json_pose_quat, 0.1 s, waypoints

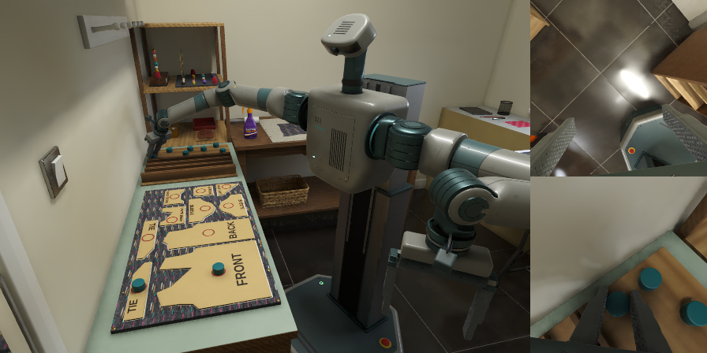R 478 -964 29, 23 -49 -84, -91 -42 0, 33. L 334 511 174, 0 0 -100, 57 -82 0, 128. Base. Camera 811 724 679, -47 -77 -44, -85 53 -1
{"right": {"position": [0.478, -0.964, 0.029], "rotation": [0.151, 0.810, -0.515, 0.238], "gripper": 0.033}, "left": {"position": [0.334, 0.511, 0.174], "rotation": [0.000, -0.954, -0.299, -0.001], "gripper": 0.128}, "base": [0.000, 0.000, 0.000]}

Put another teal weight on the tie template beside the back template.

{"right": {"position": [0.482, -0.950, 0.057], "rotation": [0.150, 0.810, -0.515, 0.239], "gripper": 0.000}, "left": {"rotation": [0.000, -0.955, -0.298, -0.001]}, "base": [-0.001, -0.001, 0.000]}
